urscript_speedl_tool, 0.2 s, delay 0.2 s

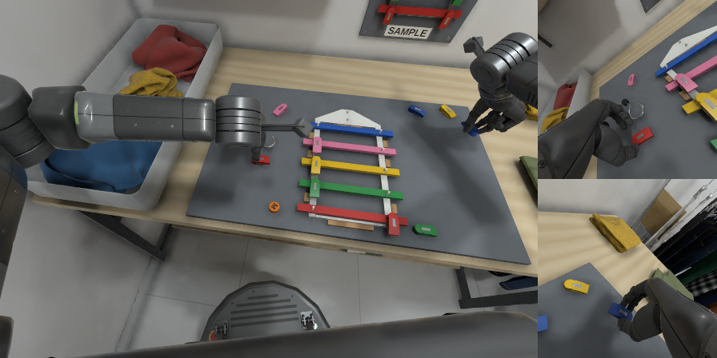R 530 453 430, 1 100 0, 100 0 9, 16, tips 15 32 124, 24 62 126, 6 63 125, -9 40 58, -21 40 53. L -26 459 360, 0 100 0, -3 0 -100, 32, tips 15 -24 124, 24 -70 125, 7 -70 125, -10 -40 66, -22 -39 60. Base. Head -5 54. Camera 520, 1 86 52, 100 -1 0

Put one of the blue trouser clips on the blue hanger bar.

speedl(in_tool([0.075, -0.118, 0.001, 0.02, 0.00, -1.77]), a=5) # right
rq_move(252) # right
set_thumb([0.000, 0.000, 0.000]) # right
set_index([0.000, 0.000, 0.000]) # right
set_middle([0.000, 0.000, 0.000]) # right
set_ring([-0.005, 0.006, -0.005]) # right
set_little([0.000, 0.000, 0.000]) # right
speedl(in_tool([0.000, 0.000, 0.000, 0.00, 0.00, 0.00]), a=5) # left
rq_move(170) # left
set_thumb([0.000, 0.000, 0.000]) # left
set_index([0.000, 0.000, 0.000]) # left
set_middle([0.000, 0.000, 0.000]) # left
set_ring([0.000, 0.000, 0.000]) # left
set_little([0.000, 0.000, 0.000]) # left
set_base([0.000, 0.000, 0.00])
set_head([0.00, 0.00])
